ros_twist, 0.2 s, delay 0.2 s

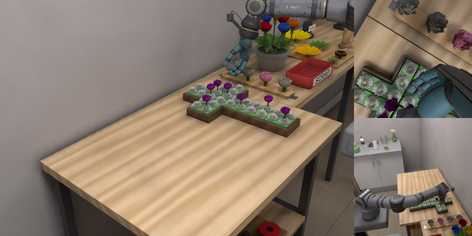R 626 41 116, 23 78 -58, -16 -55 -82, 31, tips 12 18 105, 18 61 106, 3 61 106. Base. Camera -96 1100 647, 58 -64 -49, -75 -67 -1

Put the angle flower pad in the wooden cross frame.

twist: {linear: {x: -0.014, y: -0.001, z: 0.072}, angular: {x: 0.00, y: 0.00, z: -0.04}}
gripper: {position: 0.040}
thumb: {thumb_x: 0.004, thumb_y: -0.030, thumb_z: 0.000}
index: {index_x: 0.000, index_y: 0.035, index_z: 0.000}
middle: {middle_x: 0.005, middle_y: 0.034, middle_z: 0.000}
cmd_vel: {linear: {x: 0.000, y: 0.000}, angular: {z: 0.00}}
